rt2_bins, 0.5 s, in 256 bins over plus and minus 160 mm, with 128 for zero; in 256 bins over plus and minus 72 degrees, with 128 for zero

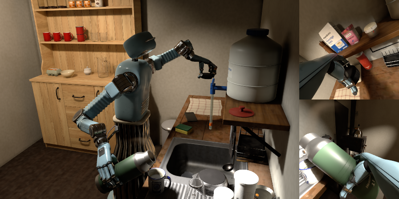R 175 -588 73, 53 22 -82, 29 -95 -7, 90, tips 15 35 129, 24 142 128, 7 142 128, -11 142 123, -27 149 106. L 465 156 355, 0 0 -100, -88 -47 0, 73, tips 16 -45 129, 25 -134 128, 7 -135 128, -11 -129 122, -28 -131 106. Camera 615 -1447 795, -30 89 -35, 95 30 -3

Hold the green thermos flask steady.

0 128 128 128 128 128 128 78 128 128 128 128 128 128 128 128 128 128 129 128 128 128 128 128 128 128 128 128 128 120 128 128 128 128 128 128 128 128 128 128 128 128 128 128 128
